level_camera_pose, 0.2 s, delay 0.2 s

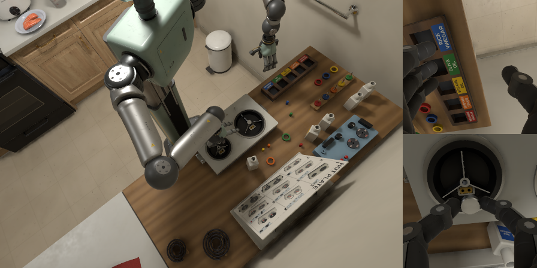R -58 1050 415, 3 100 5, 79 -6 62, 20, tips 0 -19 145, 23 103 128, 0 18 147, -23 104 128. L 202 1020 841, 0 100 0, -34 0 94, 73, tips 0 46 145, 23 -45 147, 0 -45 147, -23 -45 147. Base. Camera 1204, -12 91 40, 99 13 0
R485762354503600505579494562020t500500500i500500500m500500500r500500500 L550755460500600500466500594073t500500500i500500500m500500500r500500500 B500500500

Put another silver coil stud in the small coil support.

R485775353503600505579494562005t500503499i500501500m500496499 L550755460500600500466500594074t500500499
